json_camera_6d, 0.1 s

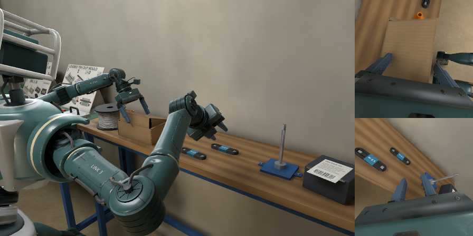R 133 47 849, 57 35 75, 73 -62 -27, 38. L -180 -10 1186, 46 89 -1, -63 32 -71, 110. Base. Camera 463, -3 -95 -32
{"right": {"position": [0.133, 0.047, 0.849], "rotation": [-0.374, -0.701, 0.607, 0.734, -0.624, -0.269], "gripper": 0.038}, "left": {"position": [-0.180, -0.010, 1.186], "rotation": [0.626, -0.329, -0.707, -0.631, 0.318, -0.707], "gripper": 0.110}, "base": [0.000, 0.000, 0.000]}

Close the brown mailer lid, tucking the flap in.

{"right": {"position": [0.176, 0.062, 0.815], "rotation": [-0.429, -0.635, 0.642, 0.676, -0.697, -0.238], "gripper": 0.038}, "left": {"position": [-0.181, 0.004, 1.190], "rotation": [0.635, -0.323, -0.701, -0.626, 0.316, -0.713], "gripper": 0.110}, "base": [0.000, 0.000, 0.000]}
